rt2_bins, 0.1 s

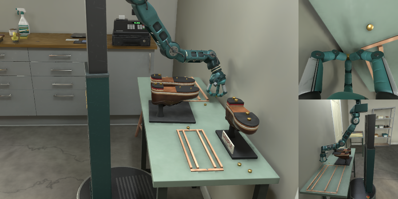R 588 26 46, 11 8 -99, -44 90 3, 9, tips 0 -13 136, 11 6 136, -12 7 137. Base. Camera -193 -1381 657, 23 89 -39, 97 -24 3

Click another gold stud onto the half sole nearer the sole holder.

0 124 127 143 128 128 133 242 128 130 126 126 127 125 130 127 125 128 128 128
